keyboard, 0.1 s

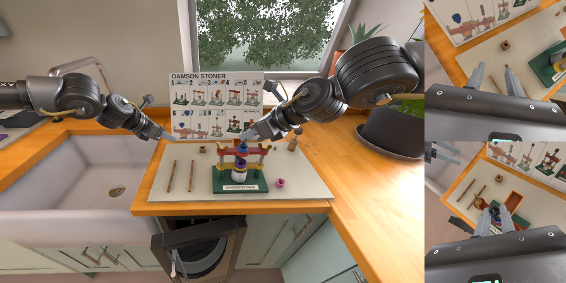R 104 275 387, -51 72 48, 68 0 73, 20. L -171 349 484, 46 74 49, 73 0 -69, 41. Base. Camera 510, 0 62 79, 100 0 0

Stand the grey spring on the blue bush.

R> f2 x4
